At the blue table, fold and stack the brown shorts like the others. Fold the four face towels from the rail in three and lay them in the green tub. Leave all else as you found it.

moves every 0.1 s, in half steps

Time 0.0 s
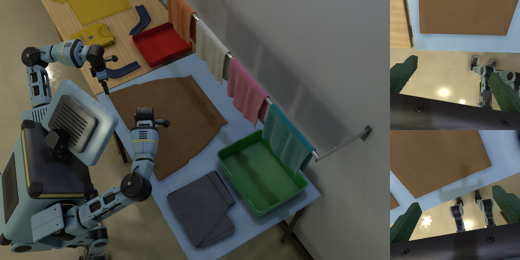C557 R448886485500600500532500405110e444844409 L386880567500600501532501405110e311840574

hold
R508490477500498500500 L508486493502500493500
R519476438500496500500 L521466486506498486500
R527466413500494500500 L529452479508498479500
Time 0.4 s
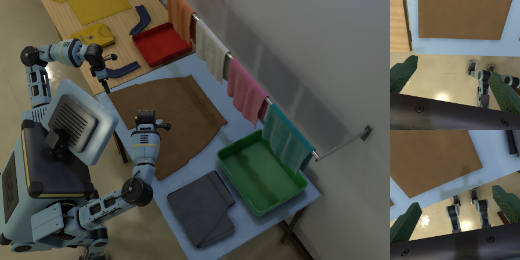C557 R451882476500600500534500406110e446843403 L389875565507600504533501406110e311839573

R528464409500494500500 L531448477508498477500
R526464411500494500500 L530450481508498477500
R528464411498492501500e502488422 L530450481508496479500
R528464411498492501500e497486426 L529448479508496479500
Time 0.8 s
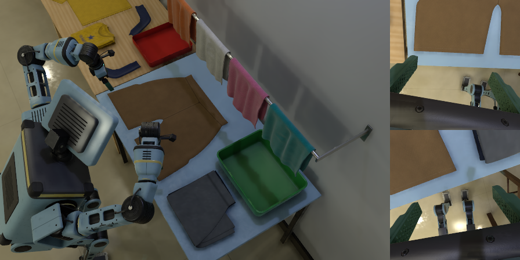C557 R458874456501600500539500408110e448841385 L395864561524597511536502407110e310833570

R528464411500494500500 L529448479508498477500
R528464411501494502500 L529450479508498477500
R528464411498494501500 L532448480508498477500
R528464411498494501500 L532448480508498477500
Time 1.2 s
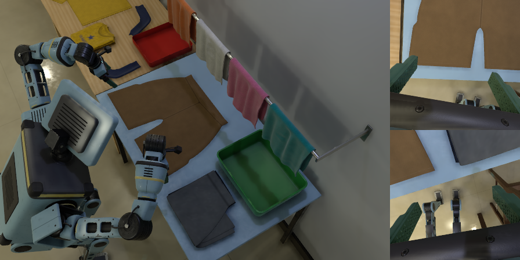C557 R464866437500600500544500410110e447841369 L402853556540590517537501407110e310827567

R528464411498494501500 L530448481508498477500
R528466411500494500500e483496442 L529448479508498479500
R528464411500494500500e476484445 L529448479508498479500
R528464411498494501500e468476447 L527446480508498477500
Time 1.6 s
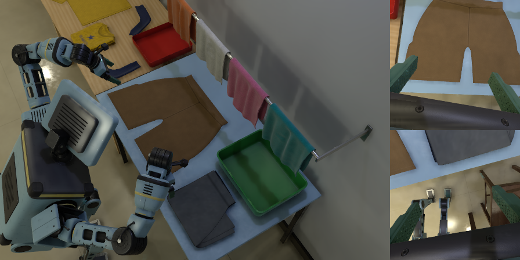C557 R471858417500600501548500412110e443840355 L409841551554581523539501408110e310822562

R527464413498492501500e463470450 L528446481508496477500
R519474436e471476465 L521462486505498482500
R508488471e487490485 L508484493
Re498496499
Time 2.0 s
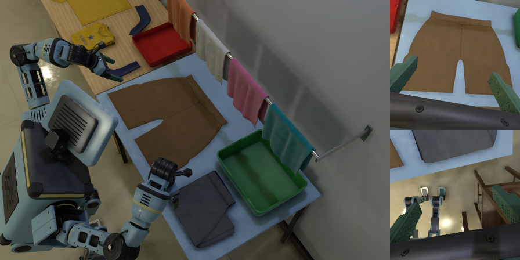C557 R474854405500600500551500414110e437835348 L412834549561574527540500408110e310818559

L501502502500500500500
hold
R500498500 L499496498
R500488500e498488499 L498488501e498488499
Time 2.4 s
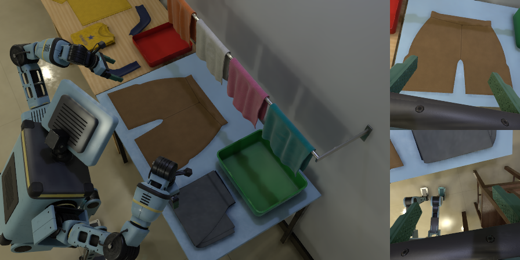C557 R474853406500600500551500414110e437835348 L412834549561574527540500408110e310818559

R498476501e496476499 L498476501e497474497
R498466501501500498500e494466500 L498466499e496464495
R500458500e494462502 L499458498502500499500e496458493
R500450500e494456508 L500450500e497454490
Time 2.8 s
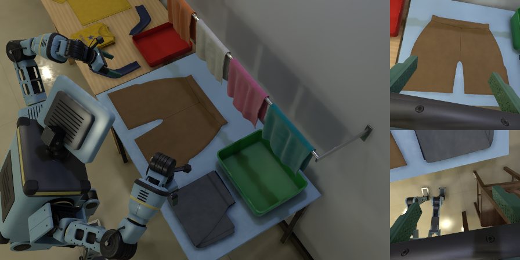C557 R474845406501600500551500414110e436828348 L411825549562574527540500408110e309811558

R500452500e494456508 L500452500e498456492
R500458500e495460506 L500458500e496460495
R500460500e495460504 L500460500e497460497
R500460500e495460504 L500458500e497460497
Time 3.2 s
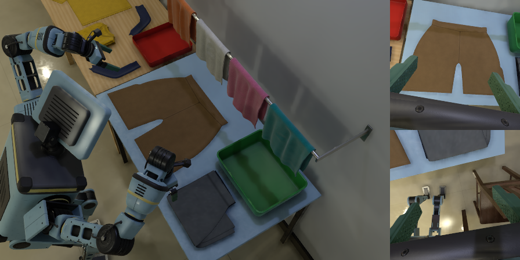C557 R473835406501600500551500414110e435818350 L411815549562574527540500408110e309802557

R500460500e497460503 L500460500e496460495
R500464500e496462501 L500464500499500498500e495460497
R500458500e495458504 L500458500e494458495
R498458501e495458504 L498458501e496458495
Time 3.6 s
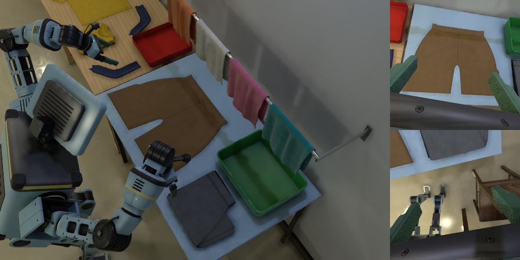C557 R473825406501600500551500414110e434809350 L411806549562573527540500408110e308792556

R498462501e496462501 L498462501e497458497
R500456500e494458502 L500458500e496454495
R500454500e494456502 L500456500e496452495
R499456498e494456502 L498456501e496452495
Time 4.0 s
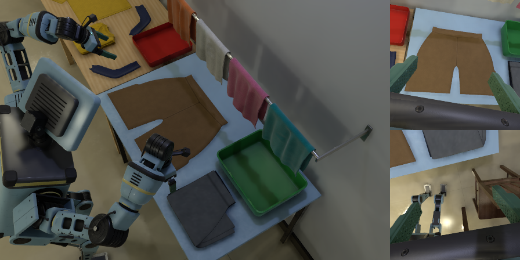C557 R473816406501600500551500414110e433800351 L411797549562574527540500408110e307782555

R499458498499500498500e494458502 L498458501e496452495
R500460500e494460502 L500460500e496452493
R501462502e495462504 L500462500e496452493
R501462502e493462506 L502462499e496452495
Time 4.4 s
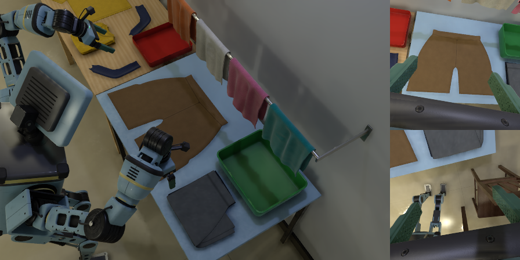C557 R473807406502600500551499414110e431791352 L411788549562574527540500408110e306771553

R502468499501500502500e493462504 L502468499e496452495
R502482499e492466502 L502480501e497454497
R504496501 L505494503501500502500e502470499
R504504501498500501500 L505504503
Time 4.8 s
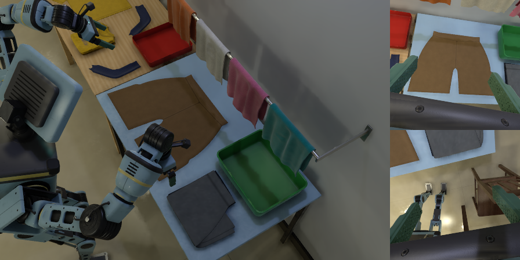C557 R474804406500600500551500414110e430784352 L412784549561574527540500408110e306762552

L502506501
R500496500500500500500
hold
hold
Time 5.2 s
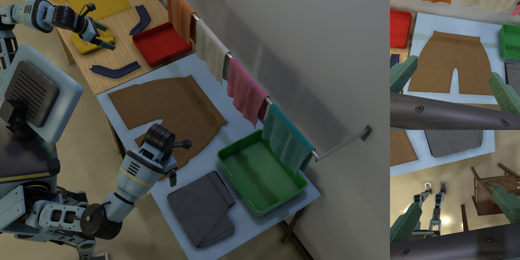C557 R474804406500600500551500414110e430784353 L412785549561574527540500408110e306762553

hold
R501500504502500499500
R500504508504502501500 L500498500
R500508513505504503500
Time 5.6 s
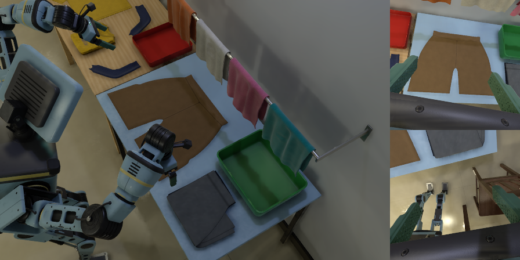C557 R474805407499600502550502413110e430784353 L412785549561574527540500408110e306762553

R499512517507506504500
R501518525510508505500
R500522529512512507500
R500524535515514508500
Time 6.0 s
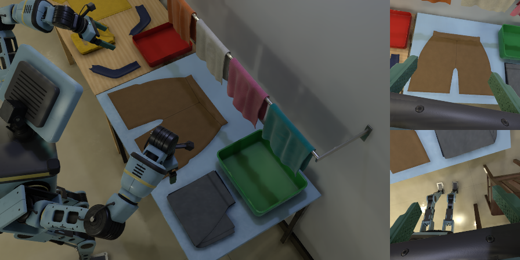C557 R474809413495599510543511410110e432787353 L412785549561574527540500408110e306762553

R497526540517516510500
R496530545520518513500
R496532549521522515500
R492532552522524519500
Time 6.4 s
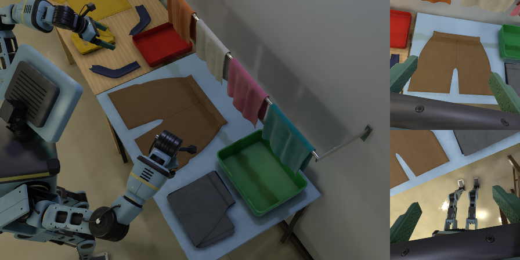C557 R473816423487596526527528408110e434792354 L412785549561574527540500408110e306762553

R490532557524528524500
R491532561525530528500
R489530564526532532500
R487526564525536536500
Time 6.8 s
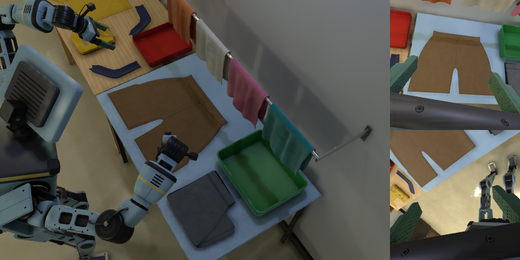C557 R471822435477587544501546411110e437800354 L412785549561574527540500408110e306762553

R487522564525540543500
R487520564524542547500
R491518561524542553500e510556497
R495512560524544560500e507560496
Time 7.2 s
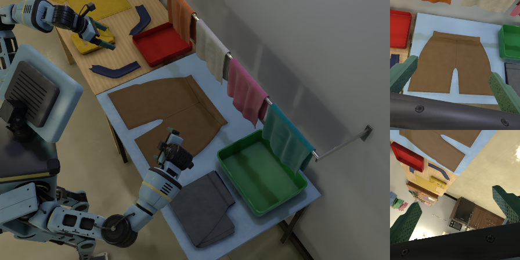C557 R468827451465562570450551430110e439810354 L412785549562574527540500408110e306762553

R500510556521546567500e505560496
R506506550519546572500e503558497
R513506544518544578500
R521508538518544584500
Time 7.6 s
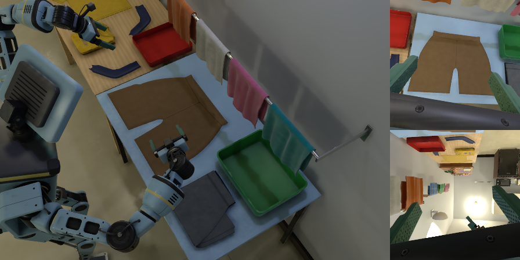C557 R470829462466531589410516460110e440823354 L412785549561574527540500408110e306763553

R530510531517544589500
R538516522517544593500e491566490
R548522513516542599500e486570489
R555532503518540603500e485564490
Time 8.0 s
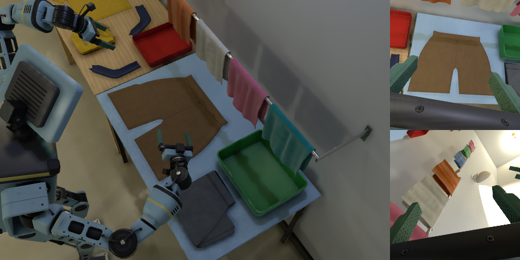C557 R479833466486501599414450488110e439837352 L412784549562574527540500408110e306762553

R561544495518538605500e482562489
R563558486519538609500e480562487
R562572478522536610500e475560486
R562582469522536610500e473558487
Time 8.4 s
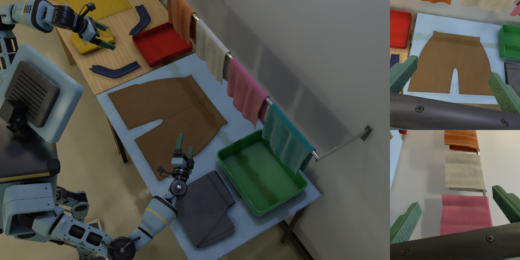C557 R493847462520489597478403493110e434850349 L412784549562574527540500408110e306762553

R558598464524538610500
R551610462526538609500
R545614460524538605500
R536618460523542602500
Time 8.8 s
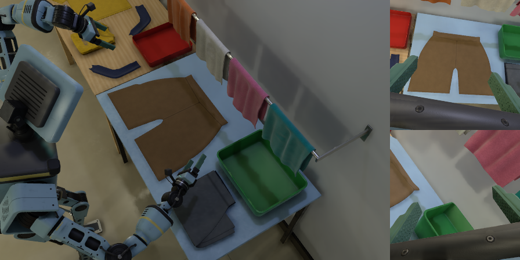C557 R504868455548500588545414475110e428860347 L412784549562574527540500408110e306763553

R525618466522544596500e480536504
R516614475519544588500e489526512
R511604480518546582500e495518520
R504594486515548575500e503512524
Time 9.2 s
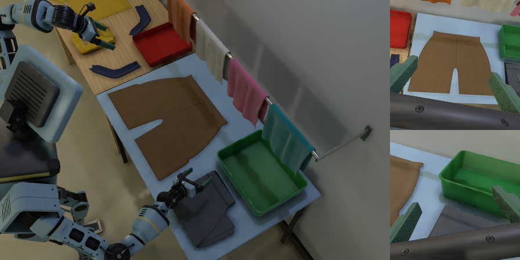C557 R508896448567532567575472440110e425867349 L412784549562574527540500408110e306762553

R500580492511546566500e509506531
R496564495508546556500e514500533
R493548498506546548500e517492537
R491540498502544541500e518488541
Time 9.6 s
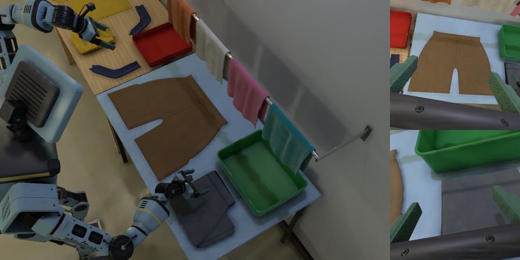C557 R507909447568557546554504416110e428867356 L412784549562574527540500408110e306763553

R491528498500544535500e521486542
R489520497498544530500e521484542
R488514495497542526500e520484540
R490502493495542520500e517480539
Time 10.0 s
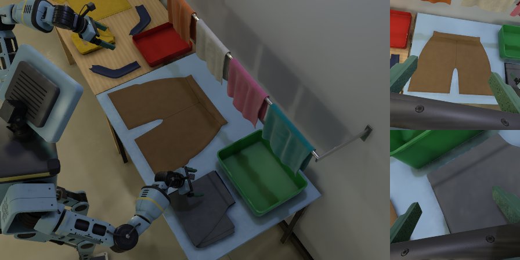C557 R505913446565572523522511403110e432864365 L412784549561574527540500408110e306762553

R485500490494540516500e516480539
R485494492496538514500e514480535
R486492489495538510500e513482536
R486490487492536507500e511482532
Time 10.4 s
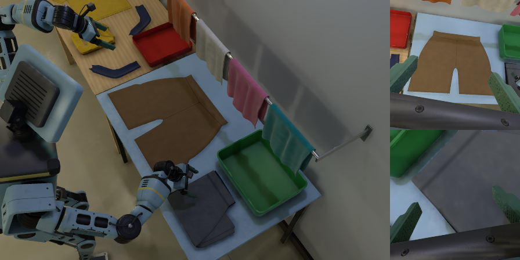C557 R501912444562579501491508401110e435860373 L412785549561574527540500408110e306762553

R486484489493532504500e511480530
R486486487495530504500e508484527
R488484489494528502500e507484523
R488484489494526500500e507486523
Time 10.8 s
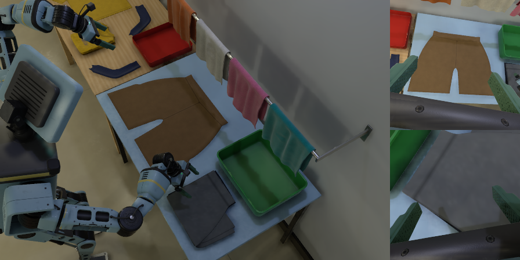C557 R498909441559579483469503405110e437856379 L412785549561574527540500408110e306762553

R489484491495522497500e504488520
R491482490495520497500e503488516
R491486492496518499500e503490516
R492490494496514499500e503492512
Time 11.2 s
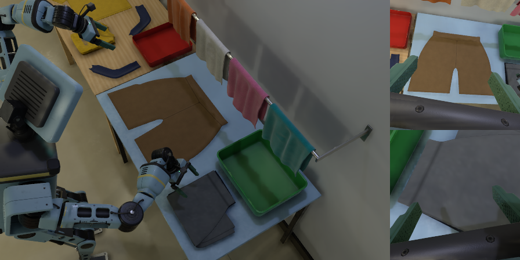C557 R496905439556578472455501411110e438853383 L412785549561574527540500408110e306762553

R496488495497510497500e502492508
R495494497498506499500e502496506
R498496499500504500500
R499500498500502500500
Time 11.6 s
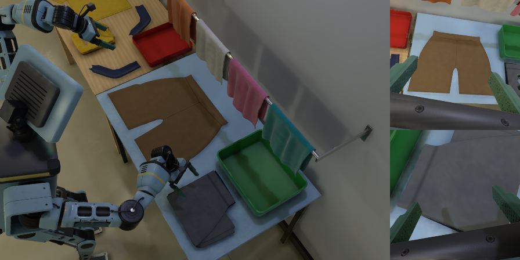C557 R495904439556577469451500413110e438852384 L412785549561574527540500408110e306763553

hold
R500500500
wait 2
L500500500498500501500
L497500505
L495500510498498499500
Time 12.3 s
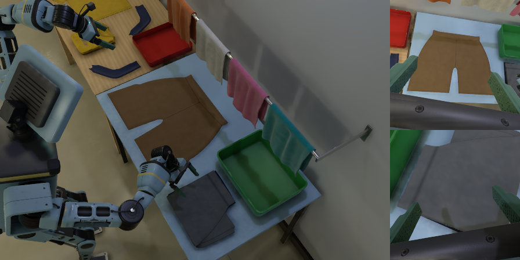C557 R496904439556577469451500413110e438852384 L412784549561574527540500408110e306763553

L490500515495498497500
L487502520494498495500
L484502525493498496500
L481504528490500495500e476526517
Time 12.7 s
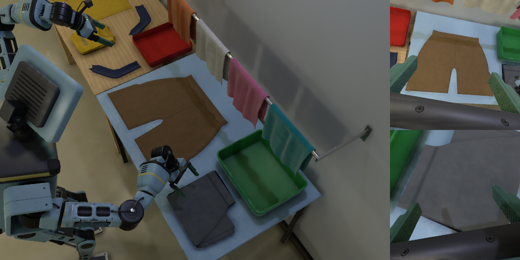C557 R496904439556577469451500413110e438852384 L409785554563574524542494409110e303767556

L480508531490500493500e473530520
L478510533488498493500e474538524
L478512533486498494500e474546526
L478518533485500492500e475554528
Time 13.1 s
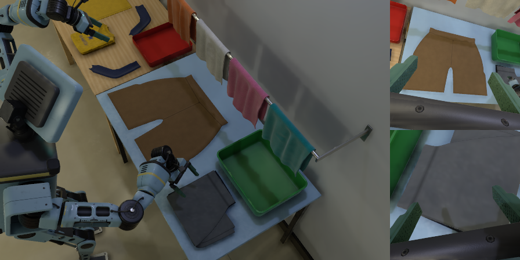C557 R495904439556577469451500413110e438852384 L404787561567572518542483411110e297775561

L480522533483502490500e475560530
L483526528483504490500e480564531
L488530522481506491500e486570531
L494534516480508489500e492576531
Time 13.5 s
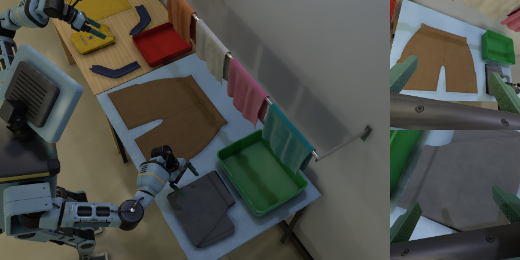C557 R496904439556577469451500413110e438852384 L401792567573568506537468413110e292790568

L500538508480510489500e498580530
L508538500480514489500e508582529
L516540489478516490500e520586527
L523540479480518489500e528586523
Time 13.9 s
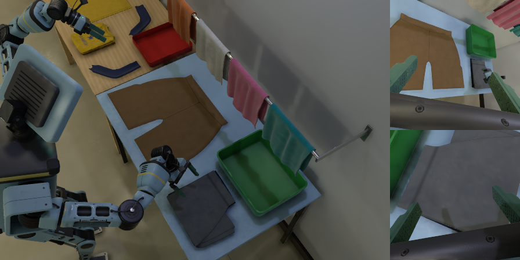C557 R496904439556577469451500413110e438852384 L402801567578561487524452416110e294809575

L530542468480522489500e541584519
L538540458483524490500e549584517
L546546451484524494500e564578513
L556556442487526498500e575574507
